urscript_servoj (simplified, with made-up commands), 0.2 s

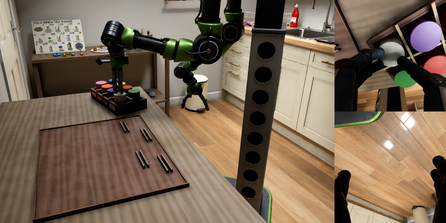R joints 3 -9 66 -9 -97 3, 246 -268 661, -2 -16 -99, 100 -1 -2, 126, tips 0 -75 146, 12 74 147, -12 74 147. L joints 18 -6 110 39 -99 101, 430 267 922, -1 3 -100, 35 -94 -3, 20, tips 0 20 145, 12 -17 147, -12 -18 146. Torso joints 735. Base. Camera -155 1281 1308, 32 -86 -39, -94 -35 0
right: servoj([0.0560, -0.1625, 1.1469, -0.1497, -1.6995, 0.0502])
right: rq_move(0)
right: set_thumb([0.000, -0.075, 0.146])
right: set_index([0.012, 0.074, 0.147])
right: set_middle([-0.012, 0.074, 0.147])
left: servoj([0.3159, -0.0990, 1.9188, 0.6825, -1.7355, 1.7579])
left: rq_move(214)
left: set_thumb([0.000, 0.020, 0.145])
left: set_index([0.012, -0.017, 0.147])
left: set_middle([-0.012, -0.018, 0.146])
set_torso([0.735])
set_base([0.000, 0.000, 0.0000])

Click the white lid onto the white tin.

right: servoj([0.0562, -0.1631, 1.1470, -0.1499, -1.6982, 0.0502])
left: servoj([0.3019, -0.0974, 2.0260, 0.6948, -1.8122, 1.8178])
left: rq_move(136)
left: set_thumb([0.000, 0.042, 0.146])
left: set_index([0.012, -0.041, 0.147])
left: set_middle([-0.012, -0.041, 0.147])
set_base([0.000, 0.000, -0.0002])
